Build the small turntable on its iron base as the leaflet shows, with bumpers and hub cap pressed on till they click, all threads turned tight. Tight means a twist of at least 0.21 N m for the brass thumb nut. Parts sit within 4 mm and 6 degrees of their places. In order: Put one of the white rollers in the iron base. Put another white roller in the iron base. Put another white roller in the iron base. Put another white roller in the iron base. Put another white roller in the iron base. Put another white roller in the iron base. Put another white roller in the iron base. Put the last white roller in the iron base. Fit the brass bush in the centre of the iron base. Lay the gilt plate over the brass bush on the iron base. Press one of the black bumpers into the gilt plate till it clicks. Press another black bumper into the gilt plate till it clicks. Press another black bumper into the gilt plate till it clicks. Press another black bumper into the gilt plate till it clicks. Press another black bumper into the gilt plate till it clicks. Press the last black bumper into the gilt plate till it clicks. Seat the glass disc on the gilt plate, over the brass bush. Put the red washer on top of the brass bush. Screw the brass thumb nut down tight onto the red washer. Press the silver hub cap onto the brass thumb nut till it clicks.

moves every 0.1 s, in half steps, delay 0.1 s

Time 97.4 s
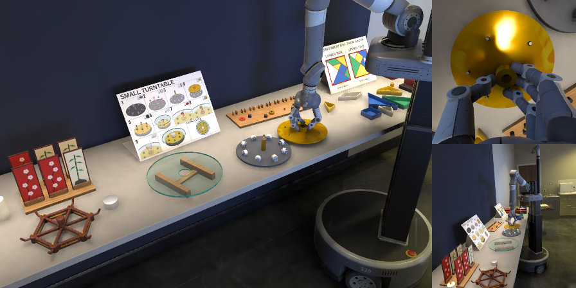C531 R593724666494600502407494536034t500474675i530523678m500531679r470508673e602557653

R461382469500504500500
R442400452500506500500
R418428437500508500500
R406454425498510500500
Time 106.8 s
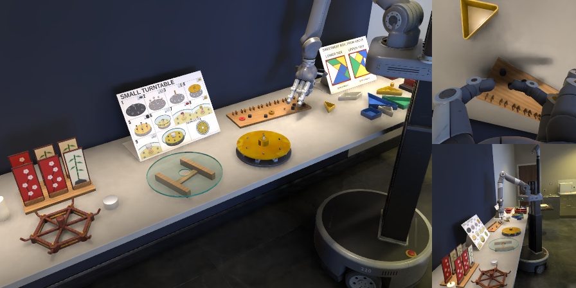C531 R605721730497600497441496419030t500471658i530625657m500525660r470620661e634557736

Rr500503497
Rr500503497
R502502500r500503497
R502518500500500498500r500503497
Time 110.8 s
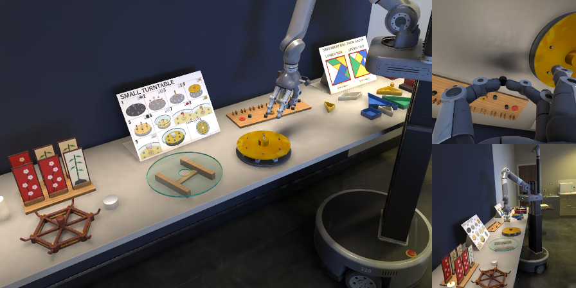C531 R573704668498600498427497431008t500481658i530602673m500513660r470599675e614548701

R446498390498508500500e461524438
R444498393500508500500e463526438
R444500393500510502500i500497501e465532438
R446500392498510502500
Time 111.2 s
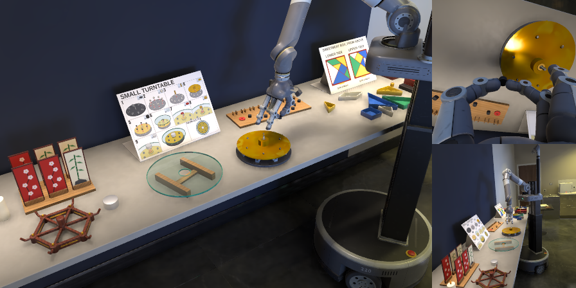C531 R560704644498600498423497436008t500481658i530597675m500513660r470599675e605554687

R446502392498508502500
R447508394500508500500
R450520400500508500500
R454532411498508502500
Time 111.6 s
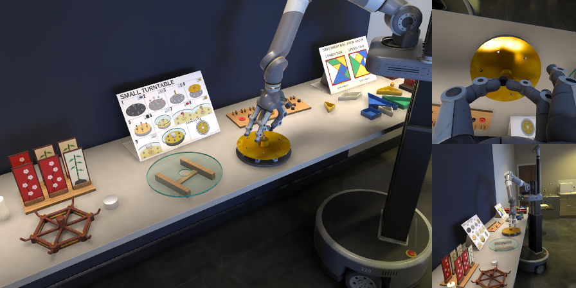C531 R548706620498600498418497442008t500481658i530595676m500513660r470599675e597563673

R467544435
R480550459498502502500
R490546482
R495536497
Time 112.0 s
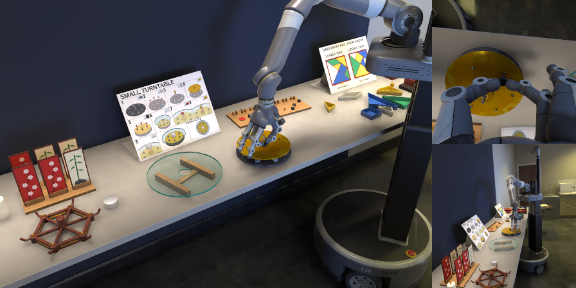C531 R542716607498600498416497445008t500481658i530595676m500513660r470599675e592576661

R498520502500500502500
hold
hold
hold
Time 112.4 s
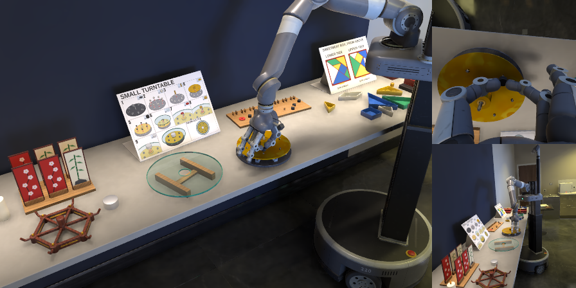C531 R541719607497600498416497445008t500481658i530595676m500513660r470599675e591580659

R500508500498500502500
R500518500498502502500
R502522500
R500518500
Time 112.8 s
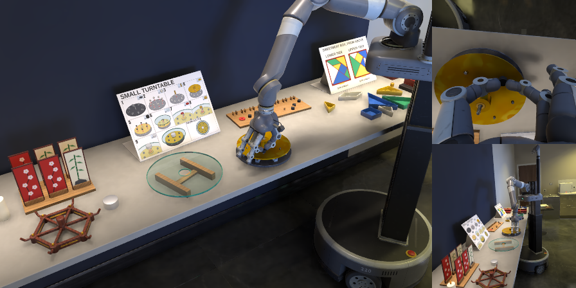C531 R541722607496600497416496446008t500481658i530595676m500513660r470599675e591581659

R500516500
R500518500
R502522500e494520501
R502528500
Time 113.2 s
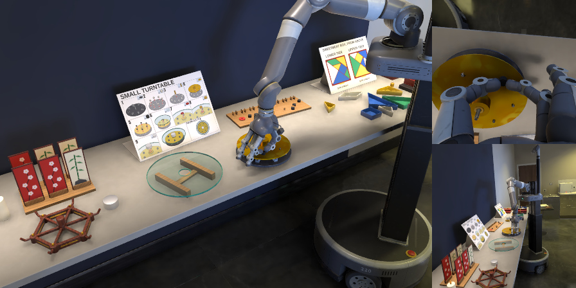C531 R541724607496600497416495446009t500481658i530595676m500514660r470599675e590583658

R502528500
hold
hold
R502514500t500510495m500484492
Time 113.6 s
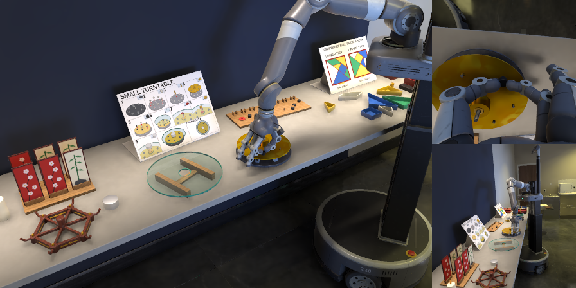C531 R541725607496600497416495446010t500481657i530595676m500514659r470599675e590584659

R502504500500498500500t500500501m500499500
R502502500t500498500m500501500
R502498502500500500500t500497500m500503500
R502476502t500495500m500504500
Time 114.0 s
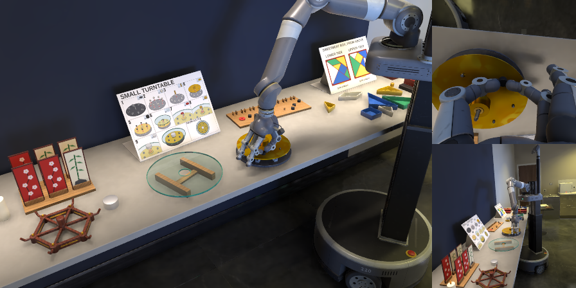C531 R541724607496600497416495445010t500480657i530595676m500514659r470599675e590583659

R502450508500498500500t500493500i500508496m500510500r500507496
R504428540500488500500t500495500i500519490m500510500r500514491
R509424576500476500500t500497501i500520488m500510500r500519487
R513446606500468500500i500516489m500503501r500517488
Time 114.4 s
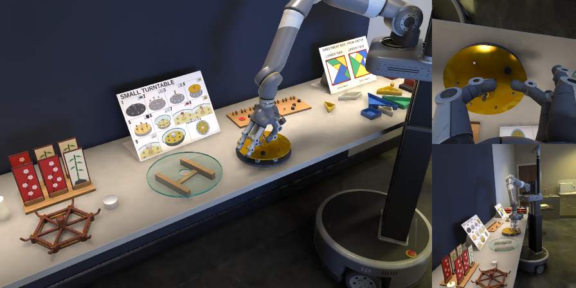C531 R542713613496600497420495440026t500474657i530609669m500524660r470608670e592575663

R514470622500462498500i500506495r500512491
R513488628502460498500i500506495m500498500r500506495e521480604
R515498629502460498500r500503497
R515500629502460498500
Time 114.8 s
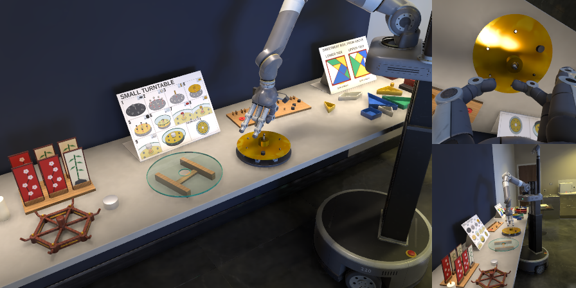C531 R545707639496600496440495420029t500473658i530615665m500525660r470623659e597565683

R515500628500460500500i500506495r500503497
R515502626500460500500i500505496r500505496
R515502628502460500500i500505496
R515506628502460500500i500505496r500503497
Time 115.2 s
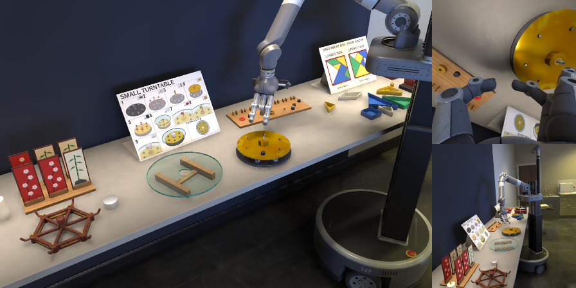C531 R549707667498600495468495405028t500473658i530618663m500525660r470623658e604564704

R512512624502460500500i500505496e537518584
R513526616502464498500i500505496
R510542604500468498500
R508556574500476500500
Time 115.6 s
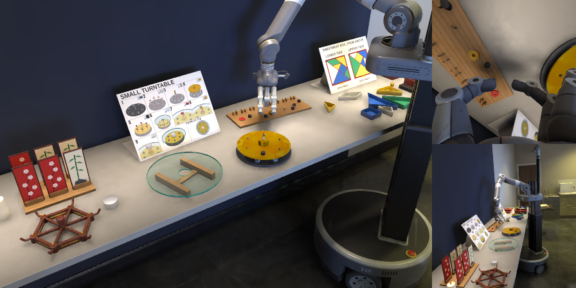C531 R552711694500600495497495400028t500473658i530623658m500525660r470625656e612568722

R505562546502486502500i500502498
R502552520502494502500
R499540506
R500520500
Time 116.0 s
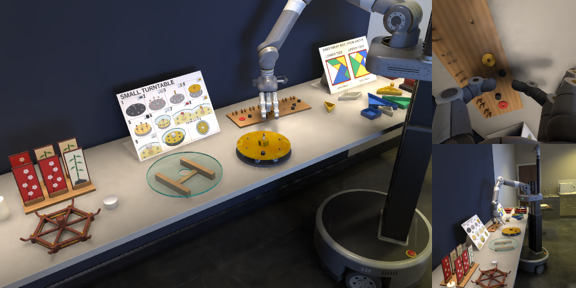C531 R553724702500600495507495400028t500473658i530623659m500525660r470625656e612577728

R500506498
hold
hold
R502512500
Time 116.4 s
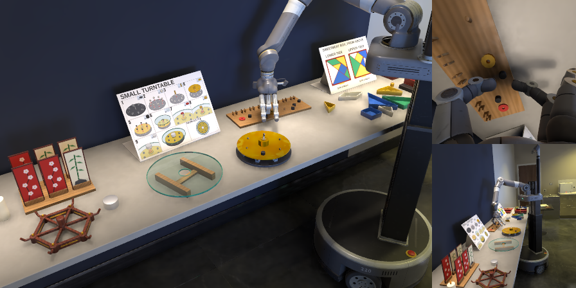C531 R553725702499600496507496400028t500473658i530623659m500525660r470625656e611579728

R502526500502498498500
R502530500
R500526500
R500520500
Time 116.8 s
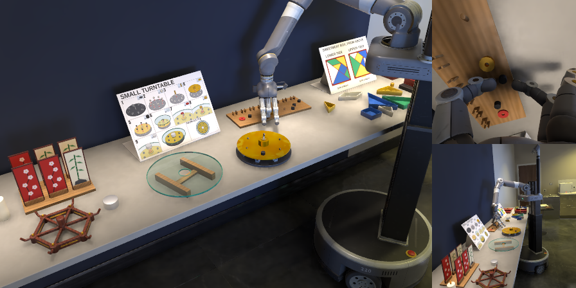C531 R553730702501600496508496400028t500473658i530623659m500525660r470625656e609582727

R500512500
R500506500
hold
hold
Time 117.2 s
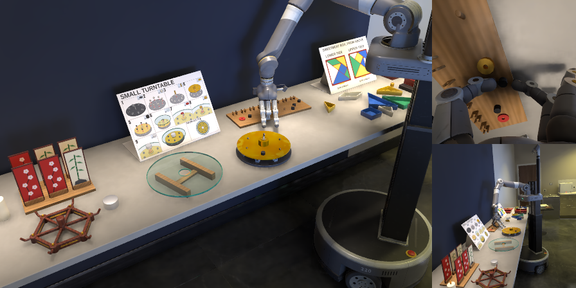C531 R553733702501600496508496400028t500473658i530623659m500525660r470625656e608585726

hold
Rt500505500i500502498m500495500
hold
Rm500495500
Rt500503500m500495500
Rt500503500m500495500
